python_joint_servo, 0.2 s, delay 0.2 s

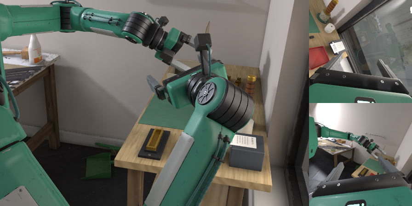R joints 27 32 6 120 114 -80 127, 485 -200 456, 9 99 -7, 94 -6 33, 110. L joints 81 41 -81 112 33 -55 -65, 697 75 369, 81 -37 -45, 8 -69 72, 110. Torso joints 714. Base. Camera 141 -853 716, 37 83 -42, 92 -39 4
right.servo_j([0.467, 0.561, 0.107, 2.092, 1.996, -1.391, 2.220])
right.gripper.move(0.110)
left.servo_j([1.419, 0.708, -1.415, 1.958, 0.572, -0.959, -1.135])
left.gripper.move(0.110)
torso.move(0.714)
base.move(0.000, 0.000, 0.000)

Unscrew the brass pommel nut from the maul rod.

right.servo_j([0.468, 0.559, 0.108, 2.092, 1.995, -1.393, 2.221])
left.servo_j([1.594, 0.669, -1.592, 1.899, 0.915, -1.198, -1.091])
